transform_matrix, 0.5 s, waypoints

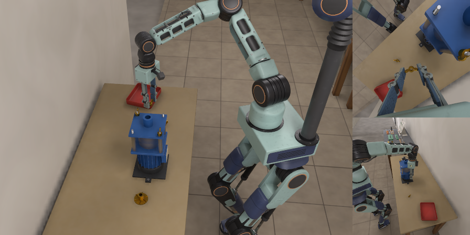R 449 -245 222, -1 0 -100, 71 70 -1, 40. Base. Camera 649 969 1212, -19 -72 -66, -97 25 0
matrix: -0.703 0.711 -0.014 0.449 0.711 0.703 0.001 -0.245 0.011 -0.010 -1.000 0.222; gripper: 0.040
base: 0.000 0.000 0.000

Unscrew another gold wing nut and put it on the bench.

matrix: -0.328 0.945 -0.007 0.441 0.945 0.328 -0.001 -0.259 0.001 -0.007 -1.000 0.090; gripper: 0.029
